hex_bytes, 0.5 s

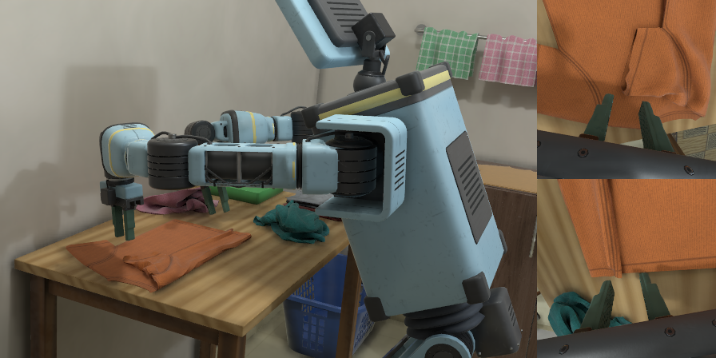R -86 593 1860, 32 94 -15, -85 35 40, 34. L -289 585 1592, 12 99 -5, 68 -12 -72, 34. Base. Camera 1461, 2 26 97, 100 -8 0

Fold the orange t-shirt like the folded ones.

8028D15EA4368087FCAFE82F7C7669939783782B01800800800
